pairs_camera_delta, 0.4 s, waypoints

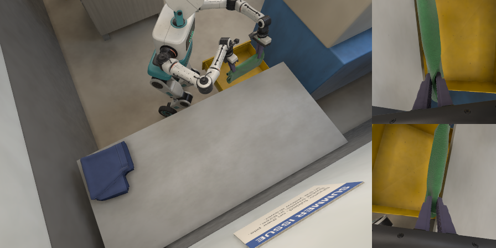R 330 -382 1448, 38 39 84, 49 69 -53, 13. L 518 -488 1480, 14 53 84, -50 -69 52, 11. Base. Camera 2154, -2 -33 -94

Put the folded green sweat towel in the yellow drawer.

R: position x=+13 y=+32 z=+80 rotation rx=+0.5 ry=+1.0 rz=+3.1 grip=-5 | L: position x=+18 y=+41 z=+77 rotation rx=+0.0 ry=+1.9 rz=+2.9 grip=-5 | base forward=+0 left=+0 turn_left=+0.0
